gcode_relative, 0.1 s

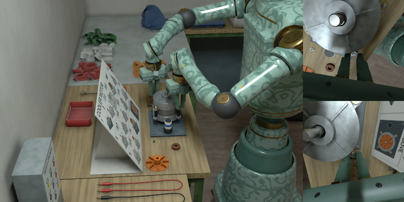R 536 -32 114, -1 1 -100, 96 28 0, 14. L 436 78 114, 0 -1 -100, -96 -27 0, 14. Base. Camera 634 1357 946, -5 -84 -53, -100 7 -1

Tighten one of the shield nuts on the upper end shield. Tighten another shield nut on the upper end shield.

T1 G91 G1 X1.1 Y0.6 Z0.0 A0.0 B-0.2 C8.2 S24.2
T2 G91 G1 X-0.9 Y-0.7 Z0.0 A0.0 B0.0 C8.4 S24.1
